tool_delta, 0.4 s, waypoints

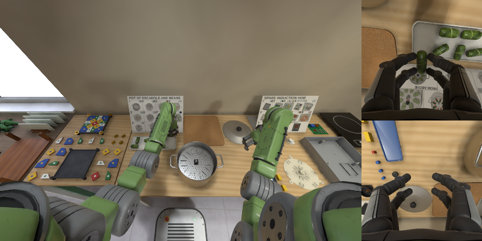R 411 629 342, 0 100 0, -100 0 0, 43, tips 18 -30 146, 18 30 146, -18 30 146, -18 -30 146. L -71 721 501, 0 100 8, -100 0 -7, 21, tips 18 18 146, 18 -18 146, -18 -18 146, -18 18 145. Base. Head 0 49. Camera 831, 0 76 65, 100 0 0

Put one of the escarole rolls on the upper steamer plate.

R500500500500500500501t500500500i500501500m500501500r500500500 L511483426500501501485t500497499i500504499m500502499r500498499 B500500500 E499500
